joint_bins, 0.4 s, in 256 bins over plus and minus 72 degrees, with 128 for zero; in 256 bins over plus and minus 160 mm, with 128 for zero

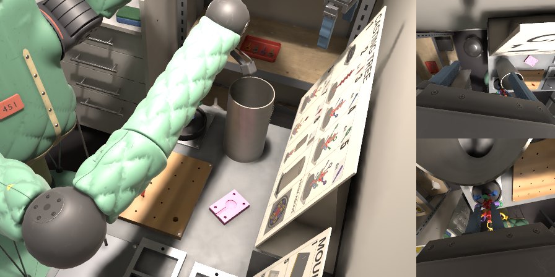R joints 104 4 -81 102 -61 96 -94, 502 245 154, -24 -5 -97, 27 -96 -2, 22. L joints 145 53 -124 95 120 -100 34, 721 416 322, 0 0 -100, 0 -100 0, 110. Torso joints 461. Camera 950 -413 899, -35 55 -76, 81 58 5

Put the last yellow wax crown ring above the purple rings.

128 128 128 130 128 127 129 48 128 128 128 128 128 128 128 255 128
